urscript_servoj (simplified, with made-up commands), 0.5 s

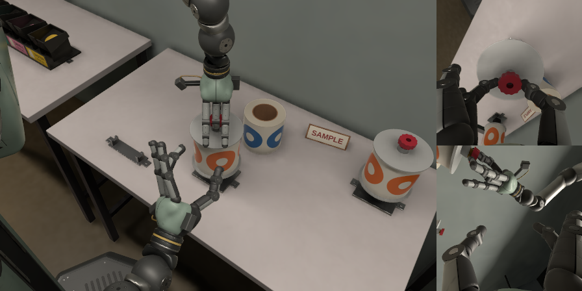R joints -36 27 -8 112 -11 48 -28, 388 -153 1110, 70 57 42, -66 31 68, 84, tips 0 -51 145, 23 99 133, 0 50 147, -23 102 129. L joints 102 7 -122 92 -58 11 56, 512 18 1034, -1 -1 -100, 48 88 -1, 34, tips 0 28 144, 23 -87 141, 0 -24 146, -23 -87 141. Torso joints 912. Base. Camera 216 -582 1682, 30 59 -75, 90 -45 0
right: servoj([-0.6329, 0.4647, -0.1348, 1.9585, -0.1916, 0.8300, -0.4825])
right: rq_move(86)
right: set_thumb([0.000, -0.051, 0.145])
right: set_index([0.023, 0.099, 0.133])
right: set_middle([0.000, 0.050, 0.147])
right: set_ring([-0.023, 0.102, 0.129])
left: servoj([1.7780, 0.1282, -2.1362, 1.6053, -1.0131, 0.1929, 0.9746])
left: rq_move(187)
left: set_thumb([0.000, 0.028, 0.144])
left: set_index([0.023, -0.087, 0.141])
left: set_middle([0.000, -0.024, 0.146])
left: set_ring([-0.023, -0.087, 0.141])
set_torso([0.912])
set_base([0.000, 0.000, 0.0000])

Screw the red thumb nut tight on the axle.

right: servoj([-0.6280, 0.4636, -0.1393, 1.9463, -0.1925, 0.8374, -0.4863])
right: rq_move(85)
right: set_index([0.023, 0.102, 0.130])
right: set_middle([0.000, 0.051, 0.147])
left: servoj([1.8339, 0.0896, -2.2339, 1.6253, -0.9059, 0.2327, -0.0463])
left: rq_move(217)
left: set_thumb([0.000, 0.014, 0.141])
left: set_index([0.023, -0.078, 0.145])
left: set_middle([0.000, -0.006, 0.139])
left: set_ring([-0.023, -0.090, 0.139])
set_torso([0.915])
set_base([0.000, 0.000, 0.0004])
